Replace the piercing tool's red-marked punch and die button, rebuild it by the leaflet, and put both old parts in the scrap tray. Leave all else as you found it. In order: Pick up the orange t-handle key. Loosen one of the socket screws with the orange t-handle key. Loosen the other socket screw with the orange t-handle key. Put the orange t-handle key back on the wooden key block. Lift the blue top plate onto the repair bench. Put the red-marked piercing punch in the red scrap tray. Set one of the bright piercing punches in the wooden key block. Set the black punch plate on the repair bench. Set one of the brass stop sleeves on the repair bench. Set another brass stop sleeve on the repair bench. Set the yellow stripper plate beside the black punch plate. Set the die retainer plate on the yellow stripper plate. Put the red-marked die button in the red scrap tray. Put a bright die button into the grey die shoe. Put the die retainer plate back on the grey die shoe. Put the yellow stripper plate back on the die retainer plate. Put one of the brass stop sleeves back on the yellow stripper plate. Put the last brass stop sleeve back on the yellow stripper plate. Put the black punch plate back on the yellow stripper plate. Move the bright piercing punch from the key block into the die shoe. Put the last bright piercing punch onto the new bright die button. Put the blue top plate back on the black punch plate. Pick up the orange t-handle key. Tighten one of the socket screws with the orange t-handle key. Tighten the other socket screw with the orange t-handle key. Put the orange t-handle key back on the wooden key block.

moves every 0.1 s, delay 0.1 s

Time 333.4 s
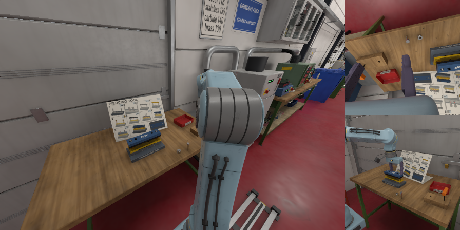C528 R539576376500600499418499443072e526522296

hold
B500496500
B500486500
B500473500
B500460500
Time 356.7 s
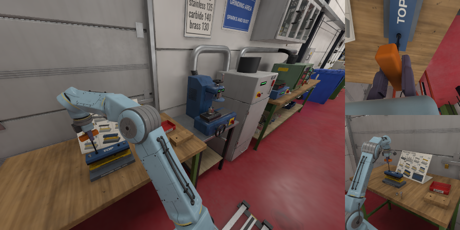C528 R404589354500600500583500444021e478542319

R496500498500552501500
R495499498500552501500
R495499500500552500500
R496500501499551500500
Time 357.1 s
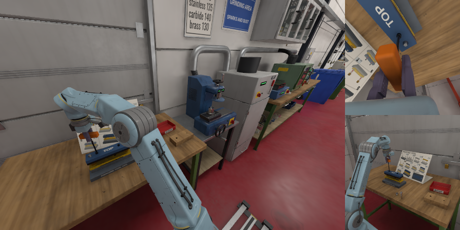C528 R402589353500600500511500401021e475542316

R496501501499552501500
R496500502500553501500
R496500503500554500500
R497500504499554500500
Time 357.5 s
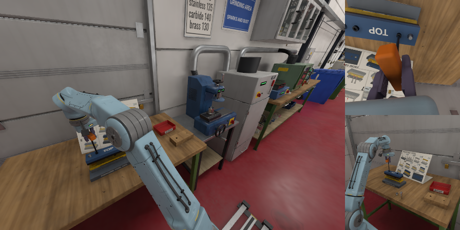C528 R400589354500600500437500422021e471543313

R498500505500554500500
R499499504500554500500
R500500504500555501500
R501500505500555501500
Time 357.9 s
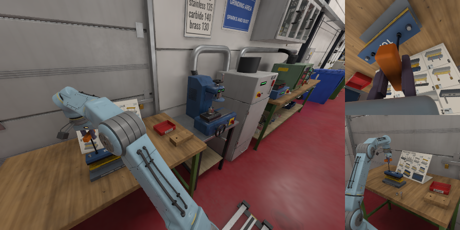C528 R399589355500600500400500493021e468544311

R502500505499554501500
R503500504499554501500
R504500503500554500500
R504499502500555500500
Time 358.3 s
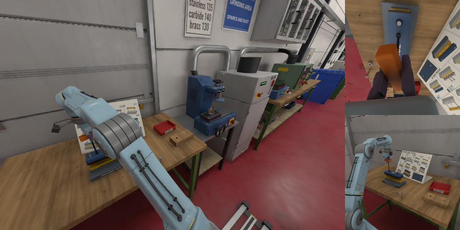C528 R400589357500600500421500561021e466545309

R504500501500554501500
R505500501500555501500
R505499500500555501500
R504500499499551501500
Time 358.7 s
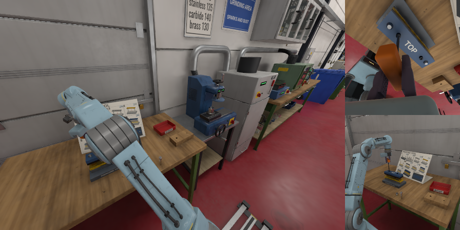C528 R402589358500600500503500600021e464545305

R504499498500545501500e499498493
R503500498500536500500e500498494
R502501498500523500500
R501503499500513500500
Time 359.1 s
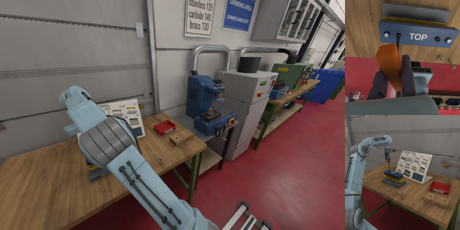C528 R403589358500600500565500576021e463544302

R500504499500505500500
R500504500
R500504501
R500503500
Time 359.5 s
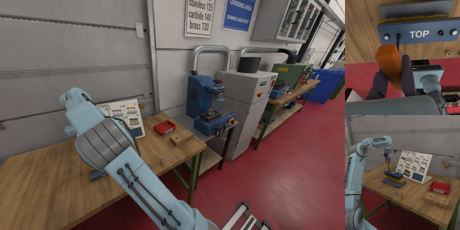C528 R404591357500600500573500568021e463544301

hold
hold
R499500501500490500500
R499501502500477500500
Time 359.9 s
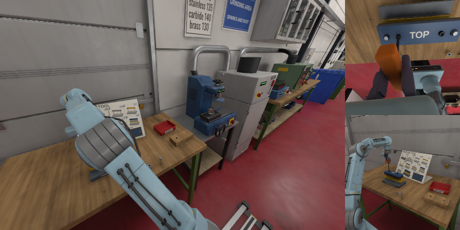C528 R404591357500600500573500568021e463544301

R498500502500463500500
R496500502500453499500
R495500501500448499500
R496500501500448499500
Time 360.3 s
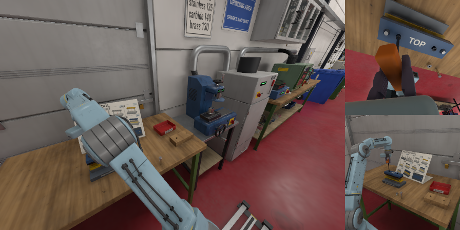C528 R403591358500600500530500595021e464544304

R496500500500447500500
R496500499500448499500
R496500498500447499500
R497500497500447499500
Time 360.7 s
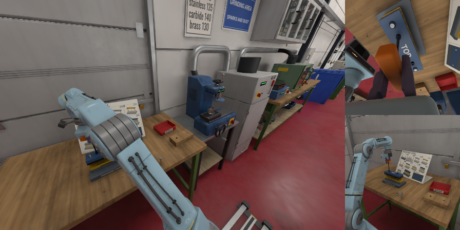C528 R401591358500600500462500592021e466544308

R498500496500447500500
R498500496501447499500
R499501495501448499500
R500501496500448499500
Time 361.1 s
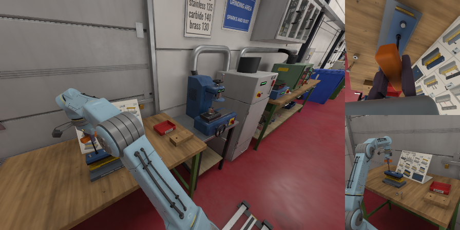C528 R399591356500600500404500526021e467544311

R501501496500447499500
R502501496500447499500
R503501496501448499500
R504501497501448499500
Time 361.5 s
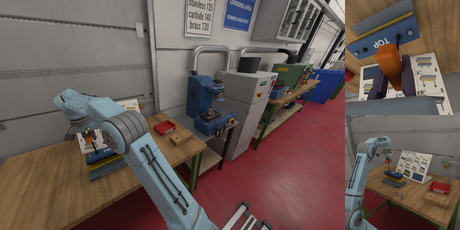C528 R400591354500600500414500449021e470543313

R504501498500447499500
R505501499500447499500
R505501499501447499500
R505501500501447499500
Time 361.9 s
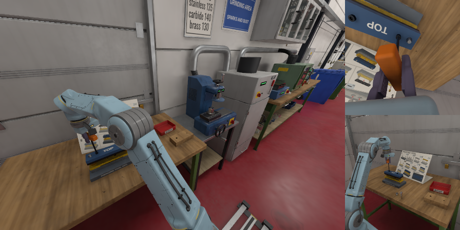C528 R401591353500600499476499403021e474542315

R505501502500447499500
R505501503500448499500
R504501503501449500500
R504501503501451500500
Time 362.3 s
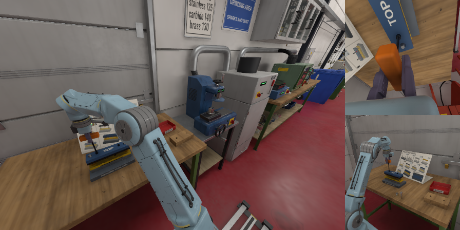C528 R403591353500600499553499415021e477542318

R503501504501454499500
R502501504501463499500
R501501503500475499500
hold
